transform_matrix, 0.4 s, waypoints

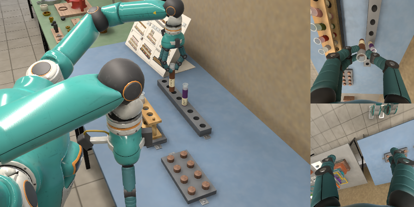R 328 -293 343, 0 0 -100, 0 100 0, 126, tips 0 -75 146, 12 74 147, -12 74 147. L 518 389 203, 0 0 -100, 96 29 0, 13, tips 0 16 145, 12 -14 146, -12 -14 147. Base. Camera 336 -743 856, 8 81 -58, 99 -11 -1
right matrix: -1.000 0.000 -0.001 0.328 0.000 1.000 0.001 -0.293 0.001 0.001 -1.000 0.343; gripper: 0.126; thumb: 0.000 -0.075 0.146; index: 0.012 0.074 0.147; middle: -0.012 0.074 0.147
left matrix: -0.293 0.956 0.000 0.518 0.956 0.293 -0.002 0.389 -0.002 0.000 -1.000 0.203; gripper: 0.013; thumb: 0.000 0.016 0.145; index: 0.012 -0.014 0.146; middle: -0.012 -0.014 0.147
base: 0.000 0.000 0.000

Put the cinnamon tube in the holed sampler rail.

right matrix: -1.000 0.001 0.001 0.327 0.001 1.000 0.001 -0.293 -0.001 0.001 -1.000 0.344
left matrix: -0.286 0.958 -0.004 0.458 0.958 0.286 -0.009 0.319 -0.007 -0.006 -1.000 0.230; gripper: 0.001; thumb: 0.000 0.003 0.140; index: 0.012 -0.004 0.142; middle: -0.012 -0.003 0.142
